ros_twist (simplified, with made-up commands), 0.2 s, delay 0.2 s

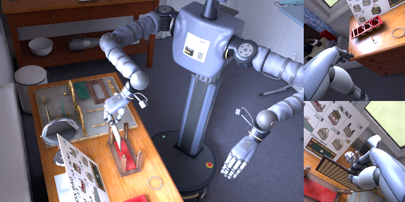R 616 -65 241, -4 -4 -100, 86 -51 -1, 0, tips 16 38 124, 23 53 126, 7 53 125, -10 41 57, -22 41 52. L 461 420 223, 0 0 -100, -99 17 0, 96, tips 15 12 123, 21 -106 124, 4 -106 125, -13 -107 122, -28 -104 102. Base. Camera 1311 552 1202, -63 -40 -67, -60 79 9

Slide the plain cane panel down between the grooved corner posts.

right_twist: {linear: {x: 0.004, y: 0.001, z: -0.001}, angular: {x: -0.01, y: -0.02, z: 0.00}}
right_gripper: {position: 0.000}
right_thumb: {thumb_x: 0.000, thumb_y: 0.000, thumb_z: 0.000}
right_index: {index_x: 0.000, index_y: 0.000, index_z: 0.000}
right_middle: {middle_x: 0.000, middle_y: 0.000, middle_z: 0.000}
right_ring: {ring_x: 0.000, ring_y: 0.000, ring_z: 0.000}
right_little: {little_x: 0.000, little_y: 0.000, little_z: 0.000}
left_twist: {linear: {x: 0.000, y: 0.000, z: 0.000}, angular: {x: 0.00, y: 0.00, z: 0.00}}
left_gripper: {position: 0.096}
left_thumb: {thumb_x: 0.000, thumb_y: 0.000, thumb_z: 0.000}
left_index: {index_x: 0.000, index_y: 0.000, index_z: 0.000}
left_middle: {middle_x: 0.000, middle_y: 0.000, middle_z: 0.000}
left_ring: {ring_x: 0.000, ring_y: 0.000, ring_z: 0.000}
left_little: {little_x: 0.000, little_y: 0.000, little_z: 0.000}
cmd_vel: {linear: {x: 0.000, y: 0.000}, angular: {z: 0.00}}
